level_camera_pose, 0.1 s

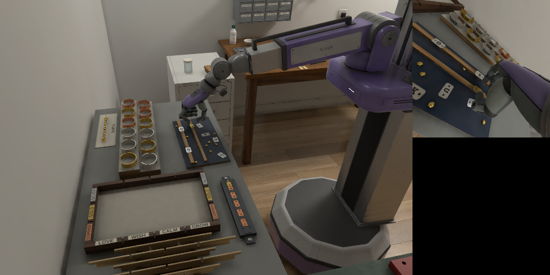R -56 620 1016, 0 100 -1, -97 0 -25, 7, tips 17 29 104, 18 66 105, 7 36 87, -9 31 79, -18 32 70. Base. Camera 652, -1 56 83, 100 1 0
R486655504500600499403500475007t500500500i500500500m500500500r500500500l500500500 B500500500

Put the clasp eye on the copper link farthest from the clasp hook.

R485657507500600500403500475006r500500499l501501500
